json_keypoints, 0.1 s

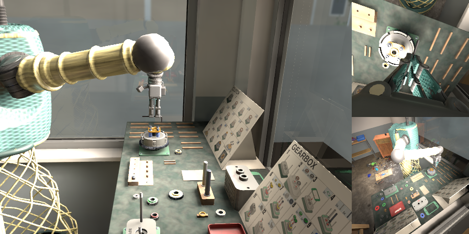R 613 -224 164, 0 0 -100, 46 89 0, 4. Base. Camera -70 -1436 640, 52 79 -33, 84 -54 3
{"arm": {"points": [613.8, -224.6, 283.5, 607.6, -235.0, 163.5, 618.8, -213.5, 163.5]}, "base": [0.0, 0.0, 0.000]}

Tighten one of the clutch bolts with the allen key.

{"arm": {"points": [590.1, -232.2, 286.1, 584.7, -240.8, 166.1, 594.0, -223.1, 166.1]}}
